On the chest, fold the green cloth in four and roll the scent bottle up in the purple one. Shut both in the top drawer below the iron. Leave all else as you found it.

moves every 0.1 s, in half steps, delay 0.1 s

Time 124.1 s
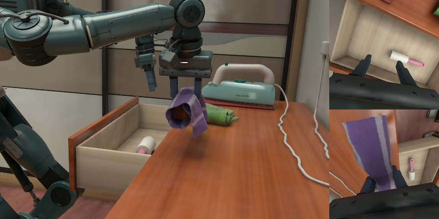C514 R515541437506597524402500522039e440504411 L495553550521598499494501400065e442496614

hold
hold
hold
hold
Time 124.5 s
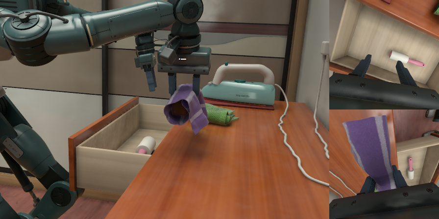C514 R515540438506597525402500522039e440504410 L495554550521598499494501400065e442496614

R497498502
R489498512 L507494500499502498500
R479502526503502501500 L517488500499504498500
R461506549 L533478499499506498500
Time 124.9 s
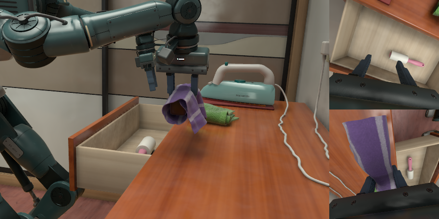C514 R513540440506597525402500522039e439505410 L496553550521598499493500400065e442496614

R446508566 L548472499500508500500
R435512582 L555466498499510498500
R433512586 L558462499501510497500
R432512584 L557462497501510497500
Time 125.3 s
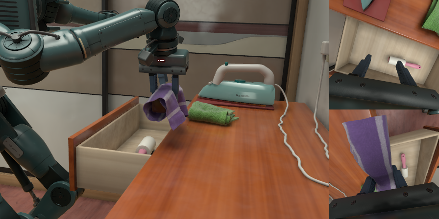C514 R502543454506597525403500523039e436513408 L506547549522598497486500401065e446496611

R431512587 L558462496501510497500
R431514587501502502500e495522513 L555464498501510497500
R438516582 L550468499501510497500
R455528572 L540474499499508498500
